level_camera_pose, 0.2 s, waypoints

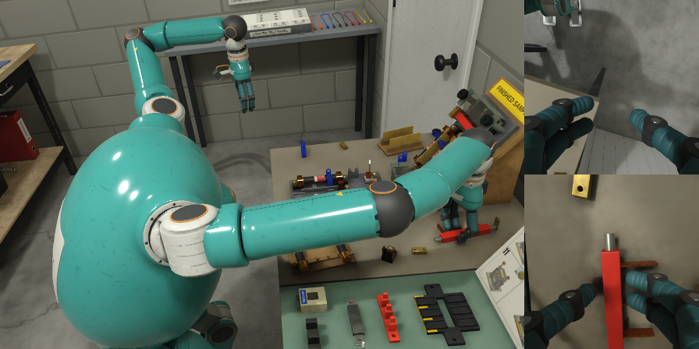R 380 743 734, 0 100 -1, -17 1 98, 28, tips 0 -23 145, 12 22 147, -12 22 147. L -119 603 1206, 0 100 0, -30 0 95, 34, tips 0 26 145, 12 -25 147, -12 -25 147. Base. Camera 772, -6 59 81, 99 11 0
R595686434500600499483501598028t500500500i500500500m500500500 L470651551500600500470500595034t500500500i500500500m500500500 B500500500

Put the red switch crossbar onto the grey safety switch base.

R595687434500600499483501598028 L470651552500600500470500595034t500499500m500501500
